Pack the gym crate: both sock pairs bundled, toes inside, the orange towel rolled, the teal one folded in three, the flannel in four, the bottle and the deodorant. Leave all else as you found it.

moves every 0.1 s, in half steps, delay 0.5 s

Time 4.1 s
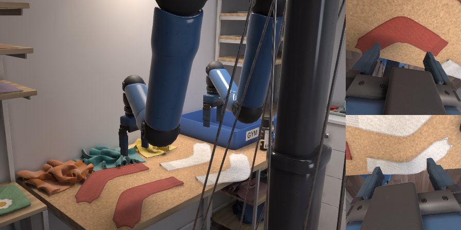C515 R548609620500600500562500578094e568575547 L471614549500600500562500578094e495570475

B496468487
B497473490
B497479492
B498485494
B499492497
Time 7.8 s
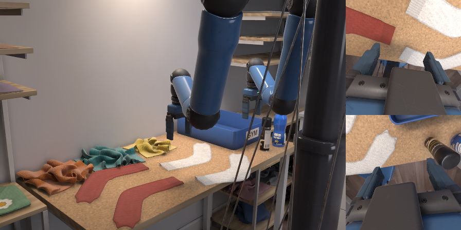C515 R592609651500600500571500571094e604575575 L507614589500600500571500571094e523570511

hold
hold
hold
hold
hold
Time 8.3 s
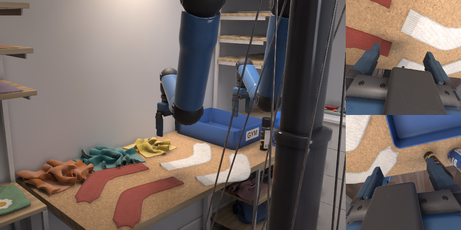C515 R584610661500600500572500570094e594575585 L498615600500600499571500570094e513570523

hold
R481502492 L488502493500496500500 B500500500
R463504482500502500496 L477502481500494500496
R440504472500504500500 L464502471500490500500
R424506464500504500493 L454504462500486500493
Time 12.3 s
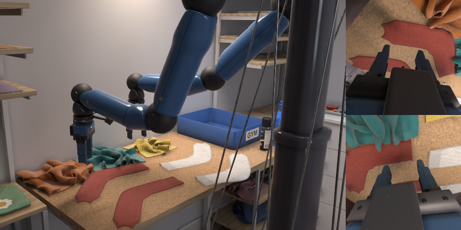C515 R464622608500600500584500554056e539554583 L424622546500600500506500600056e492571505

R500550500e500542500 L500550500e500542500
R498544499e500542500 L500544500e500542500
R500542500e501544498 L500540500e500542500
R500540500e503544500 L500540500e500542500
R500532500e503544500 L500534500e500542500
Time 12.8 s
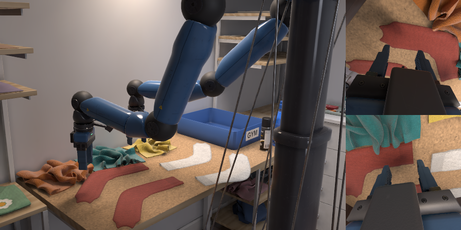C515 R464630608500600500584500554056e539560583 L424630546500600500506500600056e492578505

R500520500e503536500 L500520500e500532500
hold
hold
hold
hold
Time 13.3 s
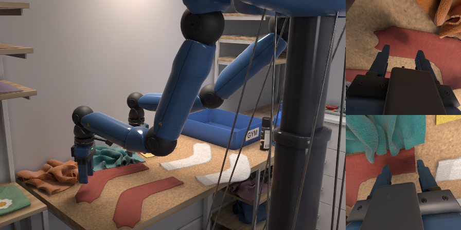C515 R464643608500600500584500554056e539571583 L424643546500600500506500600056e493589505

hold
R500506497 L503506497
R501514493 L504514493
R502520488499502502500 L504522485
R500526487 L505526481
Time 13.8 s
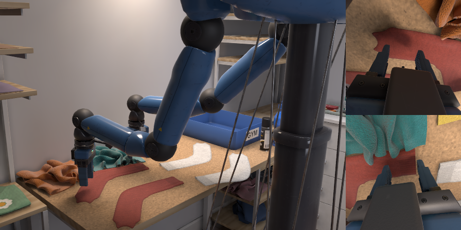C515 R464644608500600500584500554056e539576583 L424644546500600500506500600056e492594505

R501530486502502501500 L505528481
R500528487 L507528482
R500524487 L504524485
R499516492 L503516490
R501508496 L501508496
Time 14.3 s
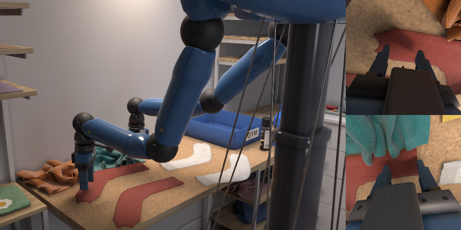C515 R464648607500600499585500553056e539576583 L425648544500600500506500600056e494594504

L501502498
hold
hold
R500500500 L500500500
R500504500 L500502500
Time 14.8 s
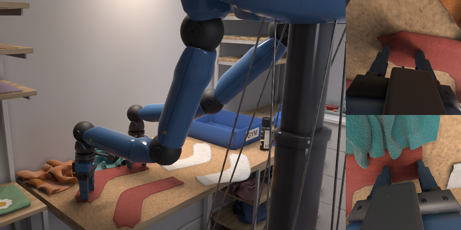C515 R464654604500600500585500553056e538576581 L426654540500600500506500600056e496595501

R500504500 L500502500
R500504500 L500502500
R500504500 L500502500
R500504500 L500504500
R500504500
hold
R500506500 L500502500
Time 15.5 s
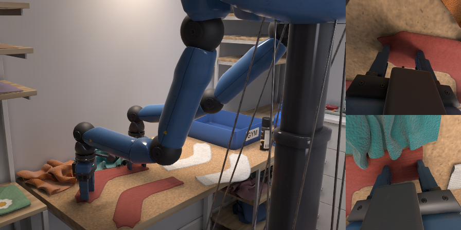C515 R464655604500600500585500553056e538576581 L426654540500600500506500600056e496595501

L500504500
R500504500499502502490 L500506500500500500490
R500504500499502502490 L500504500500500500490
R500506500498500499490 L500504500500500500490
L500506500
L500506500500500500503
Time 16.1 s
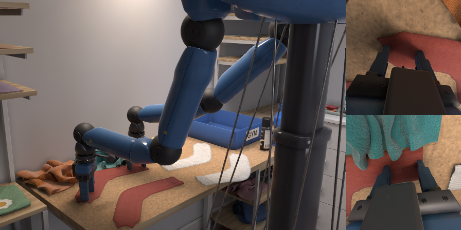C515 R464655604500600500585500553056e538575581 L426655540500600500506500600056e496595501

hold
R501506498500500500494 L500506500498500499494
L500506500498500499490
L500504500500500500490
L500506500500500500490
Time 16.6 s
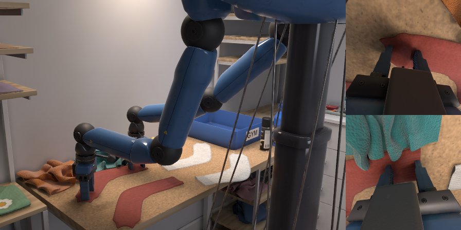C515 R464655604500600500585500552047e537575582 L426655540500600500506500600046e496595501

L500506500500500500496
hold
R500506500500500500492 L501504498498500499494
hold
hold
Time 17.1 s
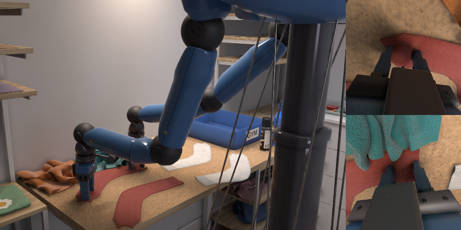C515 R464655604500600500585500552041e537575581 L426655540500600500506500600040e496595501

L500506500
hold
L498504499
R501506498500500500493 L498504499500500500493
hold
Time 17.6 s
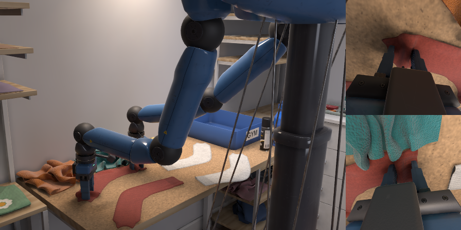C515 R464655604500600500585500552034e537575581 L426655540500600500506500600034e496595501

L501506498
R500506500497500500504
hold
R500506500500500500500
R500506500500500500492 L498506499498500499492
R500506500500500500500
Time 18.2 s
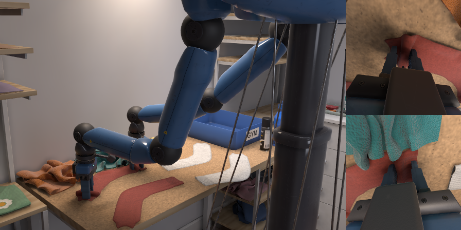C515 R464655604500600500585500552034e538575581 L426655540500600501506499600027e496595501

R502506501500500500490
hold
R501506498500500500503
hold
R501506498500500500495 L501506498500498500492
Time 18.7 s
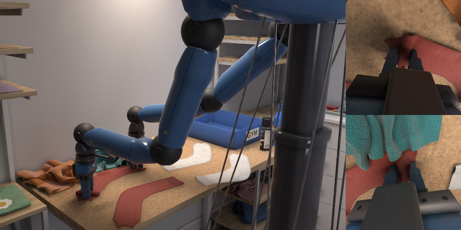C515 R464655604500600500585500552028e537575582 L426655540500600501507500600027e496595501

hold
L500504497
hold
hold
hold
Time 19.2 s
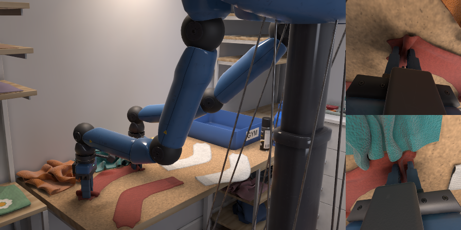C515 R464655604499600500585501552018e538575581 L426655540500600500507500600020e496595501

R502508501498500499493 L500506497498500499494
R502506501498500499493 L500506497498500499494
L500504497500500500494
hold
hold
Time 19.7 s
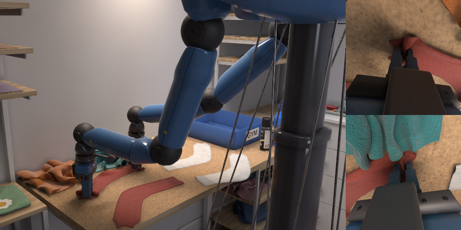C515 R464655603499600500585501552014e538575581 L426655540500600501506499600012e496595501

L501506498497500500500
hold
hold
hold
hold
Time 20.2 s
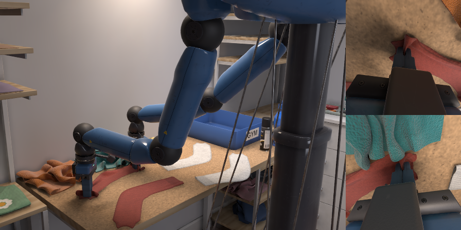C515 R463655603499600499585501552006e537575582 L426655540500600501506499600004e496595501

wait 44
R504496495 L504494498
R503482490501500498500 L510482498
R504464483 L515464497
R507452475503498500495 L521452494500498500500
R513452472 L524450489
R514456470 L529456487
R516460471 L528462484498498499500
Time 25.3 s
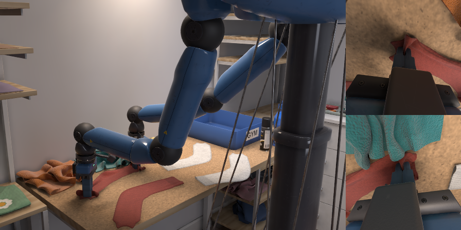C515 R464655603499600499585501552005e538575581 L427655540500600500506500600004e497595501

R517466473500498497500 L527466483
R521470471 L531470478
R527472467500498500500 L534472474500498500500
R532474464 L538474469
R533476463500496500500 L542476467500498500500
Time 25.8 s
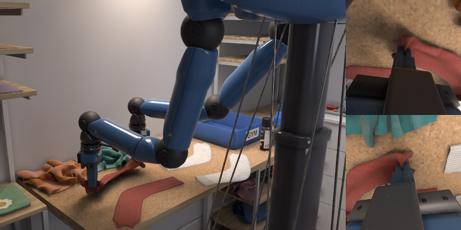C515 R465644597500600501585500553005e544581577 L432644538500600500505500600004e501597499

R533484465 L542484464
R532492467 L538494466500496500500
R531502468498498499500 L535502469
R530514470 L534512471498498499500
R528526472500498500500 L532526470
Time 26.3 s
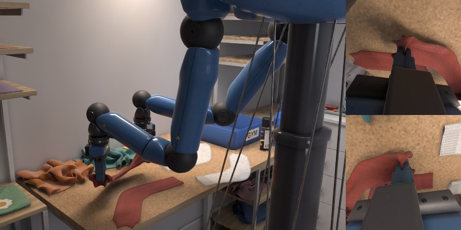C515 R472635588500600501584499554004e550586572 L441635532500600500503500600004e509598494

R528536472 L531536471
R528542472500498500500 L530542473500498500500
R526544472 L530544473
R526542475 L527542473
R526542475 L527540473
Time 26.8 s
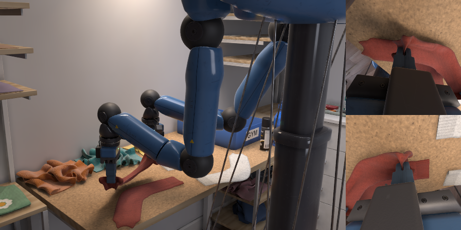C515 R481634579500600501583499556004e559591568 L452634523500600500501500600004e520599488

R526540475 L526540475
R526540475 L525540476
R519532480 L519532480
R513522487 L514522486
R506512492 L506512492
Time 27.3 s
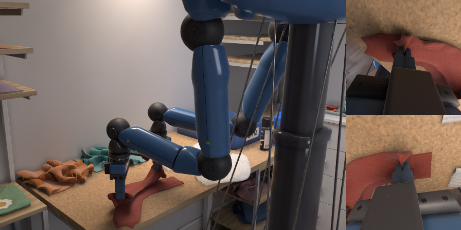C515 R489645571500600501582499557004e568594565 L460645515500600500500500600004e532598483

hold
hold
hold
hold
hold
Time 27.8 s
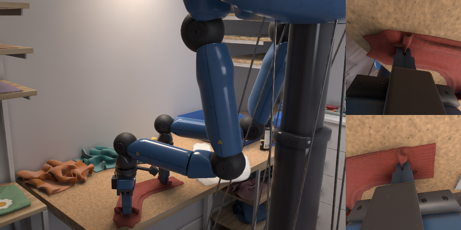C515 R494654566500600501582499557004e574596564 L466654509500600500500500600004e540597480

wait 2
R503502503498498499510 L501502496500500500506
R507502504498498499515 L500502490500500500515
R511502506500500500500 L500502490
R511500506500500500518 L501502493498500499524
R509500508
R508502506
R505502504
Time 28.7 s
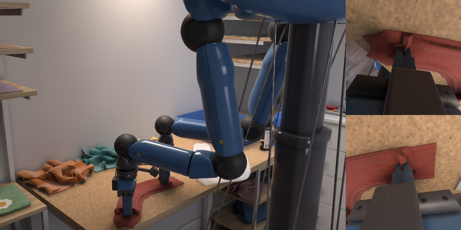C515 R494654565500600501582499558004e574596564 L466654509500600500500500600004e541596480

hold
hold
hold
hold
R502482501 L499496502
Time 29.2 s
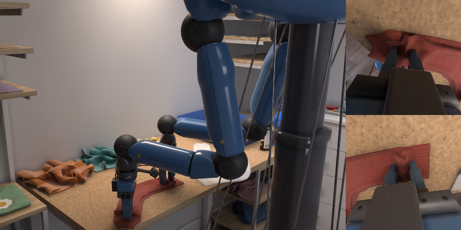C515 R497654567500600500582500558029e577597564 L466654507500600500500500600028e541596481

R502462501 L499490502
R500454500 L500486500
R500456500 L500486500
R500474500 L500492500
R500492500
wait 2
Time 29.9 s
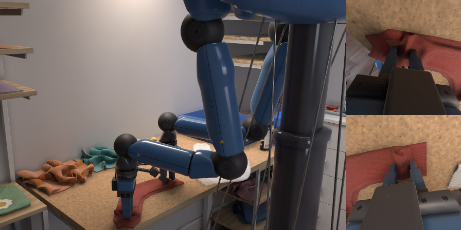C515 R497651567500600500582500558029e577597564 L466654507500600500500500600028e541596481

R497500500 L498498499
R494498498 L496498499 B499498500
R491498498 L491500498 B498497500
R488500498 L490500497 B497495500
R485500496 L487500497 B496493500
R481500495 L483500496 B495491500
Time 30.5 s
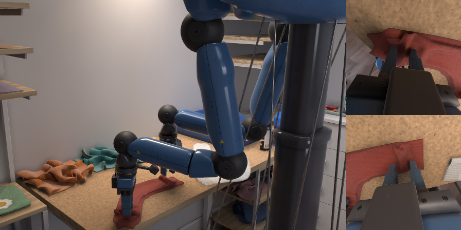C515 R497645567500600501582499558029e576597564 L466652507500600500500500600028e541596481

R480500496 L478498495 B494490500
R477498494 L475498495 B493489500
R475498493 L474500494 B493489500
R472500493 L472500493 B492488500
R469500493 L471500492 B492487500
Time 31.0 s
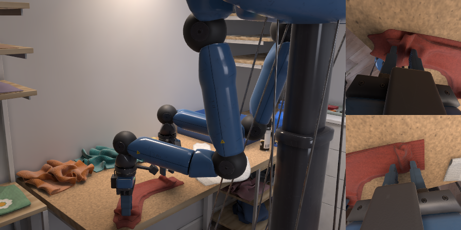C515 R497645567500600501582499558029e576596565 L466652507500600500500500600028e541597483

R469500493 L469498493 B492486500
R471498494 L469498493 B492487500
R471498494 L469500493 B492487500
R469500493 L471500494 B492487500
R471500492 L471500494 B493487500
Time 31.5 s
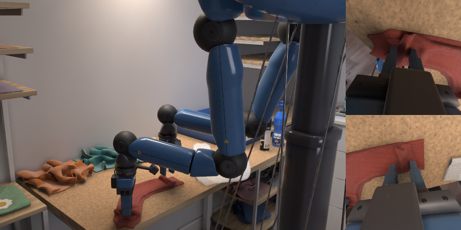C515 R497645567501600501582499558029e576594566 L466652507501600500500500600028e542598487

R474498494 L474500494 B493489500
R478500495 L477498494 B494490500
R478500495 L478498495 B494491499
R481500495 L483500496 B495492499
R485498496 L487500497 B496494500
